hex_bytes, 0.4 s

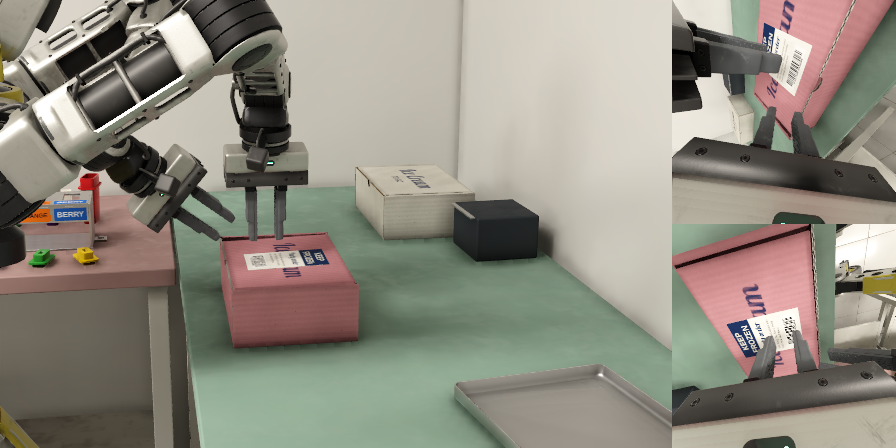R -96 393 1418, -2 99 12, -99 0 -17, 25. L -167 394 1460, 69 62 37, -63 77 -11, 23. Base. Camera 519, 0 26 97, 100 0 0

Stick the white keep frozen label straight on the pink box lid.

AE67A867E7F54ED80385F5506E68D15B97FA8A5946800800800
